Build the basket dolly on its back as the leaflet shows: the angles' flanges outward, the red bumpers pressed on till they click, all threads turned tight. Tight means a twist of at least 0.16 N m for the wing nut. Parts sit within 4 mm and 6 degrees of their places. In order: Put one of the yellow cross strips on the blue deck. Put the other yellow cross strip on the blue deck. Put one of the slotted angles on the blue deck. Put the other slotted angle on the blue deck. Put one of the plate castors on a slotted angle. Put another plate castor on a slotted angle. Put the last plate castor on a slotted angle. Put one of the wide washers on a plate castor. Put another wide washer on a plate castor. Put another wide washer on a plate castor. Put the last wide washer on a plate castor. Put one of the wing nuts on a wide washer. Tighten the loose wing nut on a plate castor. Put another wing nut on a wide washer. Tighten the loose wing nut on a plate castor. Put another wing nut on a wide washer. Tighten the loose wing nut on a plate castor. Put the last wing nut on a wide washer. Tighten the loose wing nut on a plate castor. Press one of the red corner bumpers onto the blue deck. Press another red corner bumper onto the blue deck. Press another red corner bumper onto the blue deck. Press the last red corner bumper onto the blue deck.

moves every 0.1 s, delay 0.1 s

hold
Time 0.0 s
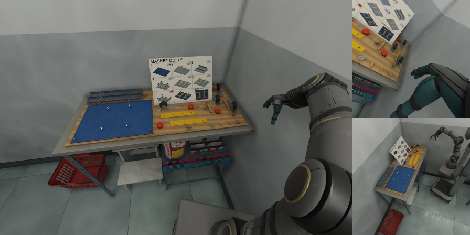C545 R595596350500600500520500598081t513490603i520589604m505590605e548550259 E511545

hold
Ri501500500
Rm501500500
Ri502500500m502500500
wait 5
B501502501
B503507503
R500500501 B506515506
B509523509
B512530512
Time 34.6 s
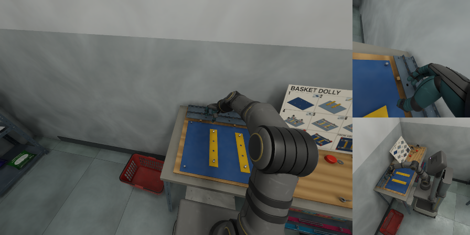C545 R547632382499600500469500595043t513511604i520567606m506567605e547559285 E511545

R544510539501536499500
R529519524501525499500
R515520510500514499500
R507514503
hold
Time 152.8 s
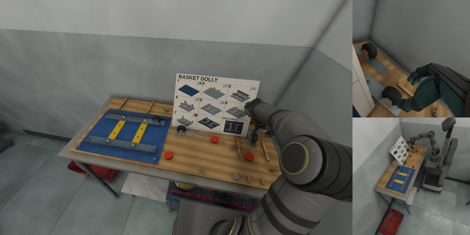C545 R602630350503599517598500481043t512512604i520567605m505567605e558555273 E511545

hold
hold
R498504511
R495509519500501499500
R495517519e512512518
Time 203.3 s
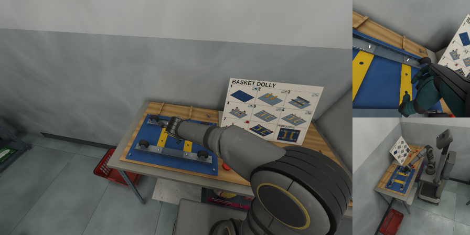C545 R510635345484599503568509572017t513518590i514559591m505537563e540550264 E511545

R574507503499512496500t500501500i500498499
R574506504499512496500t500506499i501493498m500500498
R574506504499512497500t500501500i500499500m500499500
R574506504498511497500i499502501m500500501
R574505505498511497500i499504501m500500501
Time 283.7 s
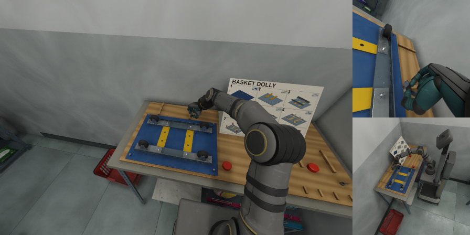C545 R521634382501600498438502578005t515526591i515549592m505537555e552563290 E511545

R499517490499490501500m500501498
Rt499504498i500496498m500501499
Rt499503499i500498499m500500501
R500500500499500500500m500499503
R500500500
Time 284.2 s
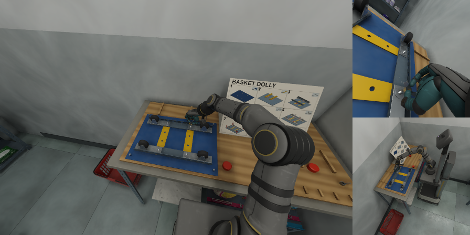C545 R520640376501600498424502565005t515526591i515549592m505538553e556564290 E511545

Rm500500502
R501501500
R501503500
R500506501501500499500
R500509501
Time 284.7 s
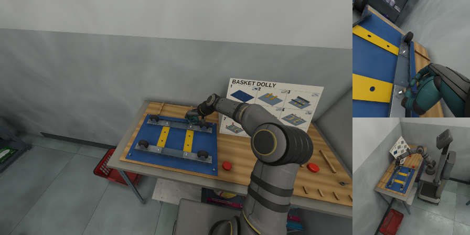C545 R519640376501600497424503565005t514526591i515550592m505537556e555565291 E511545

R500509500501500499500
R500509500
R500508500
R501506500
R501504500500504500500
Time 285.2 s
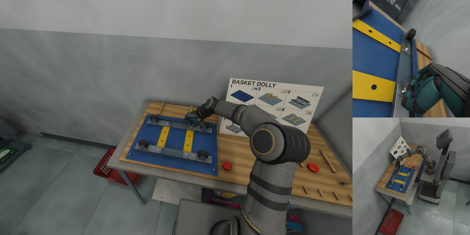C545 R519644376502600498424503565005t514526591i515550592m505537556e556566292 E511545

R501503500500522500500
R501503500500540500500t501504499i501496499
R501502500500536500500
R501501500t502505499m500500499
Rt502505498i500495498m500500498
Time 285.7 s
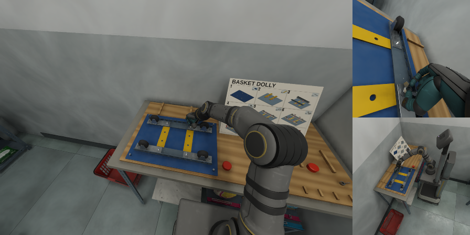C545 R519645377502600498451503587005t513526590i516549592m505537556e548561289 E511545

R500502500500502500500t503506498
Rm500500498
Ri501495498
Rt502506498
Rt502505498i501496498
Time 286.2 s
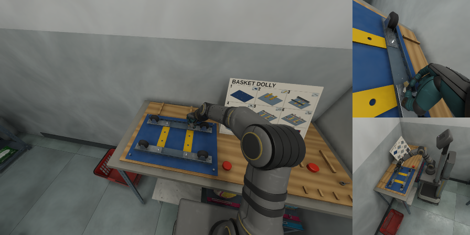C545 R519645377501600498456503590005t514526591i515549592m506537554e546561288 E511545

Rt500502499i500499499
Rt500499500i500501500
Rt500498500
R500501500t500497500i500502500
Rt500497500i500503500
Rt500494500i499508500m500500502
Rt500494500i499509500m500500505
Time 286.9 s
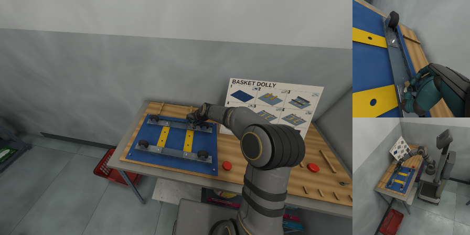C545 R519646376502600497456503590010t514522590i515552591m506537553e547561288 E511545

Rt500496500i499507500
Ri499504500m500500505
Rm500500504
R502498498498503499500m500500504
R502497497495506498500
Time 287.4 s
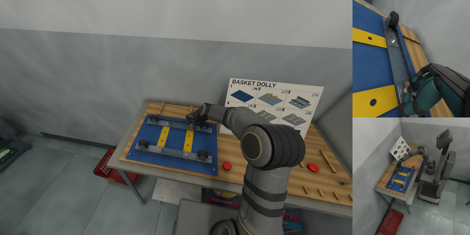C545 R519646376502600497456503590019t513518590i514561591m506537561e546561288 E511545

R502496496494508497500
R504496496494508497500
R510497496495505498500
R515498496
R517500493499501500500
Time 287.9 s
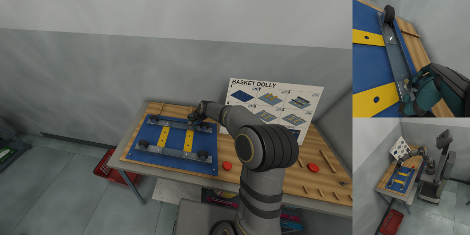C545 R522644374504599489466512593019t513518590i514561591m505537562e543560287 E511545

R514500487
R507500483
R500500481
R492500484i500497500
R486498488
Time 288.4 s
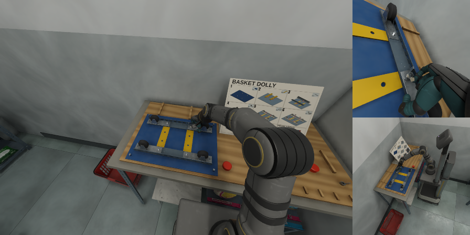C545 R525644368504599489466512593020t513518590i513563592m505537562e544557282 E511545

R488491498i500496499
R492486506i501496499
R492488511
R489496512
R490507511i500501500
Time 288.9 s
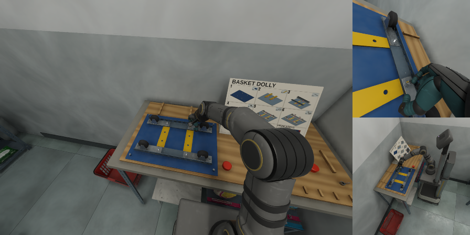C545 R521641369504599488466512593018t513517590i514559591m505537562e542556281 E511545

R494512510
R501511510i499502500
R509506511
R515501508i500501500
R518500501
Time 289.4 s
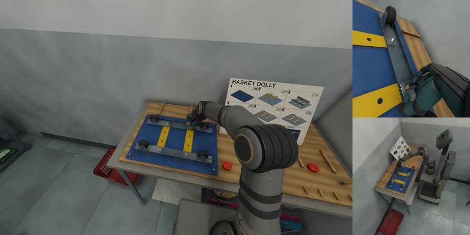C545 R520644374504599488466512593019t513518590i514561591m505537562e542560286 E511545

R517499493
R515499487
R508500483
R501500481i499497500
R492499483i500496500
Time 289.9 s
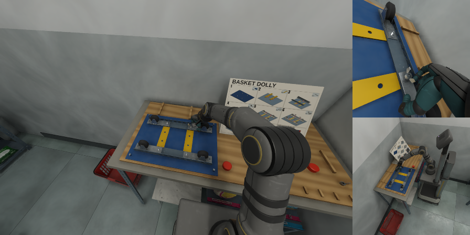C545 R525644370504599489466512593020t513518590i514564592m505537562e544558284 E511545

R486498488
R488492498i500496499
R493486506i500496499
R492487510
R489495511
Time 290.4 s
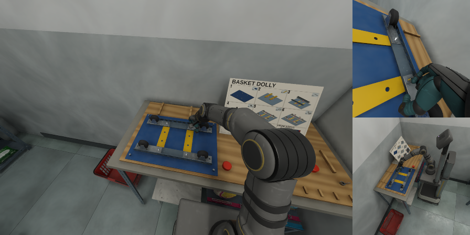C545 R522641368504599488466512593018t514518590i514559592m505537562e543556281 E511545

R490507510i500501500
R493513510i500502500
R502511511
R509506511
R515501507
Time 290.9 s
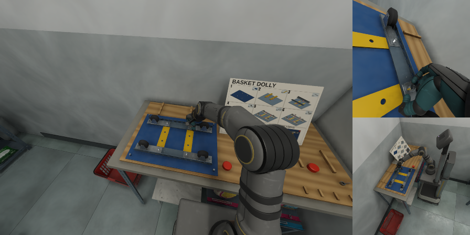C545 R519644373504599488466512593018t513518590i514560591m505537562e542559286 E511545

R518500501
R517499494
R515499488
R508500482
R501500480
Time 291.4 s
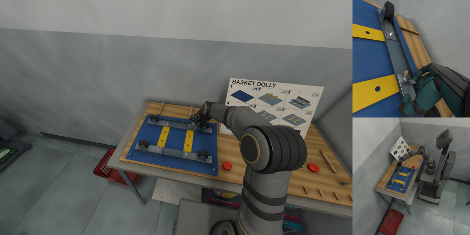C545 R525645372504599489466512593020t513518590i514563592m505537562e545559285 E511545

R492500483
R486498488i500497499
R488491498i500496499
R493486505
R492487510
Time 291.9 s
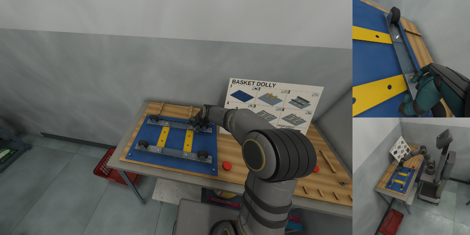C545 R522643367504599488467512593019t513518590i514561591m505537562e543556281 E511545

R489495511
R490507511i500501500
R493513509
R497511506
R499506503
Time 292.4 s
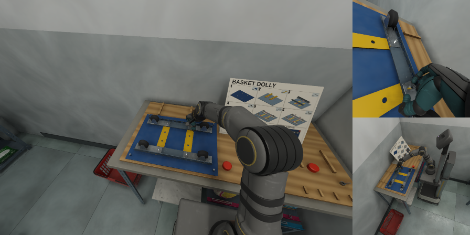C545 R518644371504599488466513593018t513518590i514560591m505537562e542558284 E511545

R500501501i500501500
hold
hold
R506499505
R511500508
R516500507
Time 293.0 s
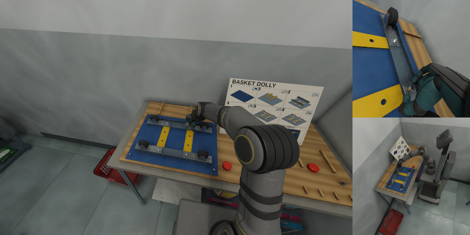C545 R519645373504599489466512593019t513518590i514561591m505537562e542559286 E511545

R518500501
R516499494
R515499488
R509500483i499498500
R502500480
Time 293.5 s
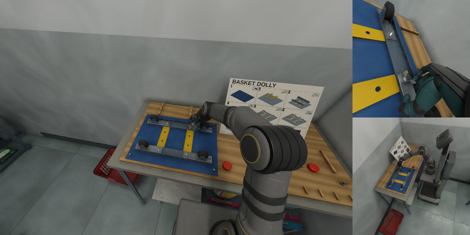C545 R525645372504599489466512593020t513518590i514563592m505537562e545559285 E511545

R492500482i500496500
R486498488
R488492498i500496499
R493486506
R492488510i500497499
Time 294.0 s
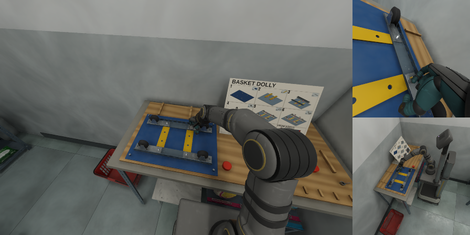C545 R522643367504599488466512593018t513517590i514560592m505537562e543556281 E511545

R489495511
R490507511i500501500
R494513511
R502511511i500502500
R509505511
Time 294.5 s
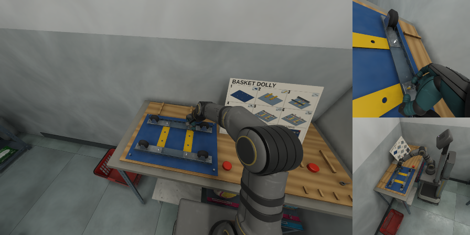C545 R518644372504599488466513593018t513518590i514560591m505537562e542559285 E511545

R515501507
R517500501
R516500494
R516499488
R509500482i499499500
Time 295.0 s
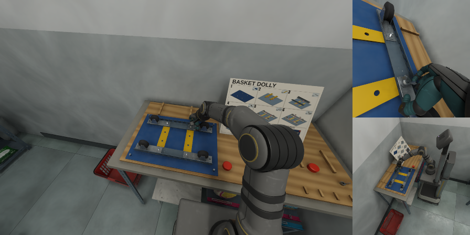C545 R524645373504599489466512593019t513518590i514562591m505537562e544560286 E511545

R501499480i499498500
R492500483i500497500
R487498488i500496500
R489492497i500496499
R493486505i500496499
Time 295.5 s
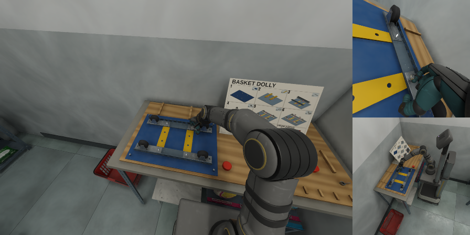C545 R523645367504599489467512593020t513517590i513562592m505537562e544557281 E511545

R492488510
R489495511
R490506511i500501500
R494512510
R501512511i500502500
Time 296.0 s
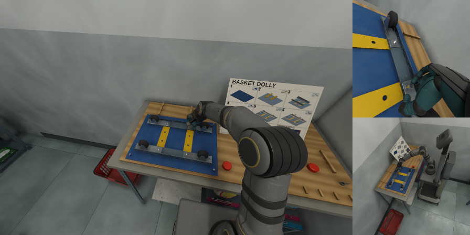C545 R519643371504599488466512593018t513518590i514559591m505537562e543558283 E511545

R508506511i500501500
R515501507
R518500501
R517499494
R515500488
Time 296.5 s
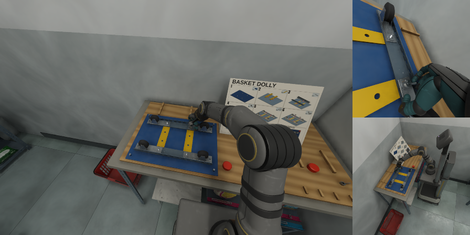C545 R523645374504599489466512593019t513518590i514562592m505537562e544560287 E511545

R509500482
R501500480
R492499483i500497499
R486498488i500496499
R489491497
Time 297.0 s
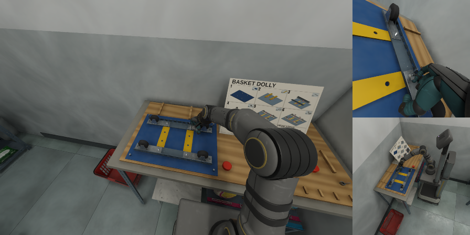C545 R524645367504599489466512593020t513518590i513563592m505537562e545557282 E511545

R493486505i500496499
R492488510
R489496512i500499500
R490506511i500501500
R493512510
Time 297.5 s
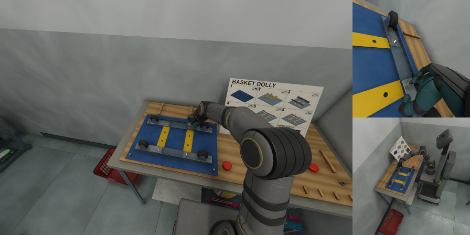C545 R519642370504599488466512593018t513518590i514559591m505537562e543557282 E511545

R497511506i500502501
R499506503
Ri500501500
hold
hold
R506499504
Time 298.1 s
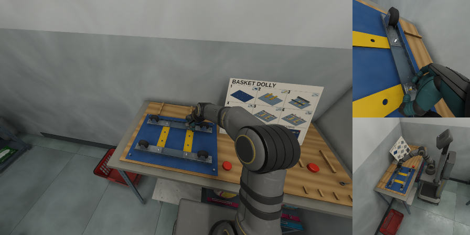C545 R518645372504599489466512593019t513518590i514561591m505537562e542559286 E511545

R511499508
R516500507
R518500502
R517500494
R515499488
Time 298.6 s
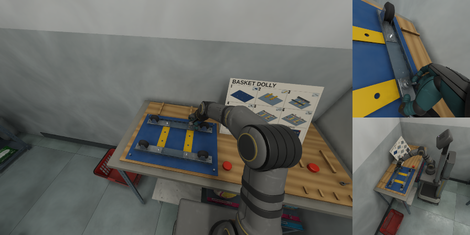C545 R523645374504599489466512593019t513518590i514562591m505537562e544560287 E511545

R508500482
R501500480i499497500
R492500483
R486498489i500496500
R488491498i500496499
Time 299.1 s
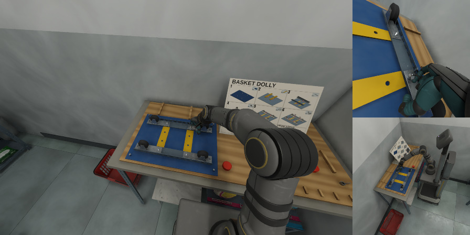C545 R524645367504599489466512593019t513518590i513562592m505537562e545557282 E511545

R492486506
R492488510
R490496511
R490506511i499501500
R493512511i500502500
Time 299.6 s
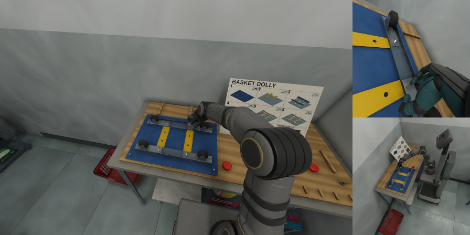C545 R520642370504599488466512593018t513518590i514559591m505537562e543557282 E511545

R501511511
R509506511
R516501507
R518500501
R517499494
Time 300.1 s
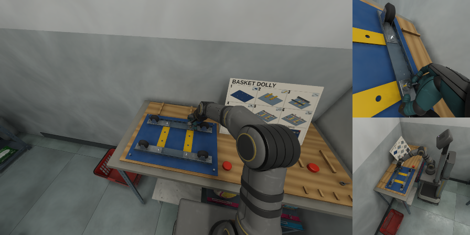C545 R521645374504599488466512593019t513518590i514561591m505537562e544560287 E511545

R515499488
R509500483
R501500480
R492500482i499497500
R486499487i500496500
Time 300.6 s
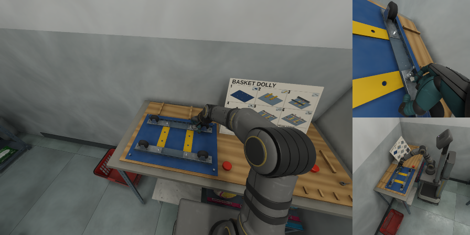C545 R525645368504599489466512593020t513518590i513563592m505537562e545558283 E511545

R488499493i500496500
Ri500496499
hold
hold
R497492503t501502500i501495499
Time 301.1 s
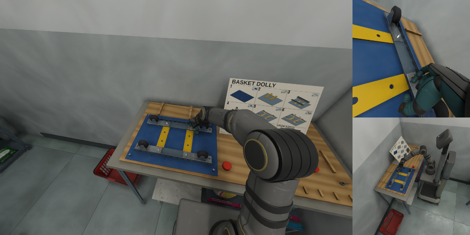C545 R522645366504599489467512594019t513518590i514561592m505537562e544556281 E511545

R496486509500497500500t501504501i501494500
R494487521500488500500i501496500
R494494529500479500500t500504500
R497503525500482500500t500499500i500499500
R499509513t500501499i500496499m500500498
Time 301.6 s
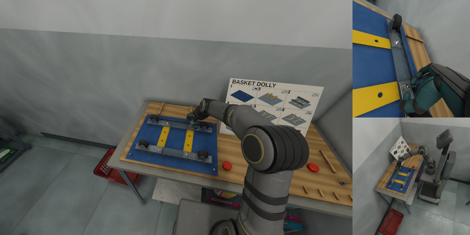C545 R520642374506599489452513587012t514522591i515556592m506537562e546559285 E511545

R500511503501497500500i499500500m500499500
R500510500501503500500t500502499i500498499
R501507499500521500500t500501500i500502500m500500501
R501504499500541500500
R500500499500554500500
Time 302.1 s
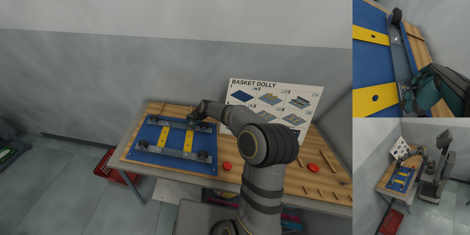C545 R520646375505599489461513591010t514523590i515554591m506536562e545562289 E511545

R501500499500559500500i499502501
R502500500500561500500
R501500500501560499500e450514498
R502500501501555499500i499501501
R502500501501546499500t503500500
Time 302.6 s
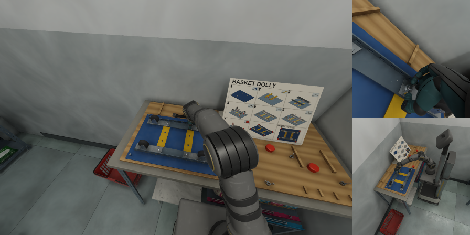C545 R519646375494599489546513588011t511523590i515556591m506537562e525562285 E511545

R502500501500530499500i499501501
R503500500t506501500
Rt509501500
R503500500500502500500t510501500
Rt511501500
R503500500500503500500t512501500i498502501
R503500500499510500500t513502499
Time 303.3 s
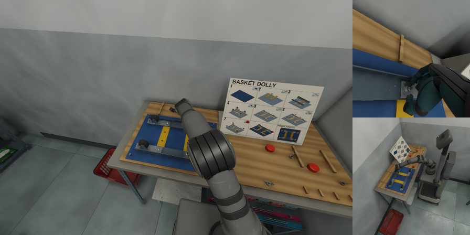C545 R519645375491599492572512568011t508523591i516555592m506537562e517567287 E511545

R503500500499516500500t514502499
R503501500499515500500t515502499
R503501500500510500500i497502501
Rt518503499i496503501
Rt519503498
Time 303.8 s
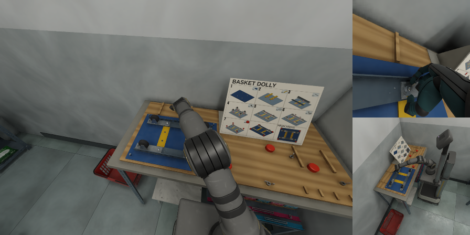C545 R519645376490599493580512558011t506523591i517555592m506537562e515569288 E511545

Rt520503498i495503501
R503501499499501499500t521502497i495504500
R503500499499491499500i494505500
R504500499499479500500t521503497
R505499499499470500500
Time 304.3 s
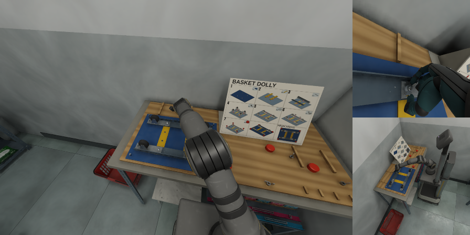C545 R519645375491599493575512565011t507523590i516556591m506537562e516568288 E511545

R505496499499469500500t520502497i494504501
R505484499500480499500
R508468498500494499500
R520454492501509499500t514503496
R535454484501519499500t501501499i496499499
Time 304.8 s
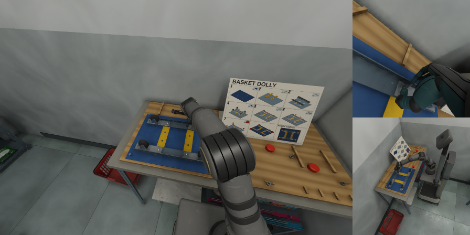C545 R521639375494599490550511586013t526524588i513561593m506537562e523561283 E511545

R548463477501524499500t490498503i500497499
R559474472501526499500t488498503i501496499
R566485470501527499500
R569493469501527499500t495499500
R570497470500526498500t498499500
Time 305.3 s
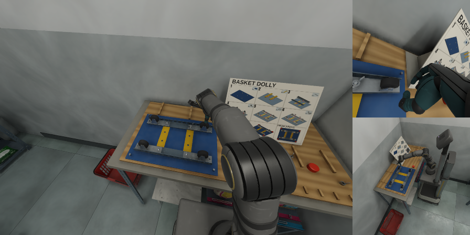C545 R544626364492600495578509561012t516523590i514557592m506537562e530554273 E511545

R570501470500526498500
R570503471500526498500
R570505471500526498500
R570506472500525498500
R569507473500525498500
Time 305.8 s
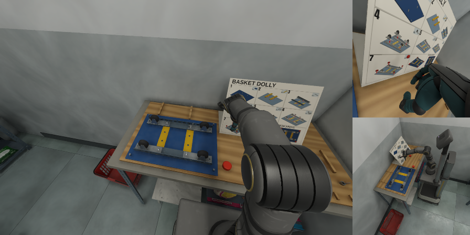C545 R575627350493600499596507525012t515522590i514557592m506537562e536552269 E511545

R569508474500526498500
R570508475500526498500
R570509476499527498500e503514534
R570510476499527498500
R570512478499529497500
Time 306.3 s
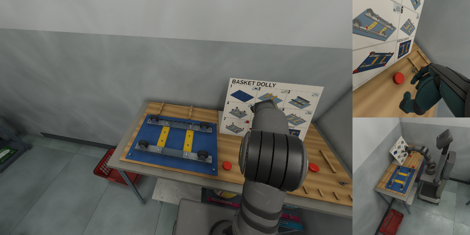C545 R606630339495600500599505485012t515522590i514557592m506537562e539555278 E511545

R570514479500529497500
R566517481499531497500
R558521483499530498500
R540525489499524498500
R523526494500515499500
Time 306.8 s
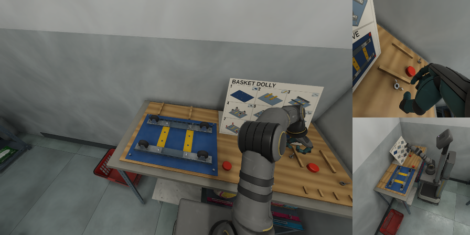C545 R635638330499600500581501442012t515522590i514557592m506537562e550569297 E511545

R509518498500507499500
R502509499
hold
hold
hold
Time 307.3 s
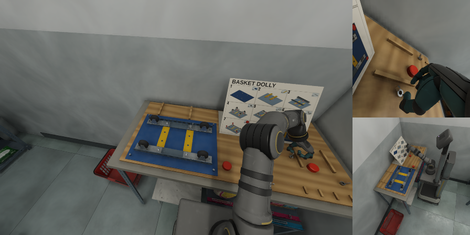C545 R639644329500600500575500434012t515522590i514557592m506537562e555576302 E511545

R500508502
R500517503500498500500
R500520503
R500516501
R500509500
hold
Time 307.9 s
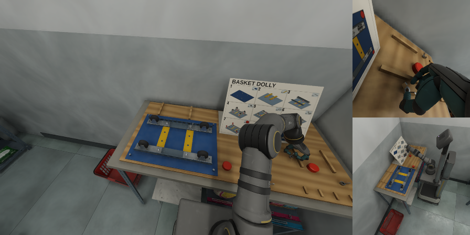C545 R639650329500600500576500436012t515522590i514557592m506537562e555578303 E511545

hold
hold
Rt500505500i500495500
hold
hold
Ri501495500
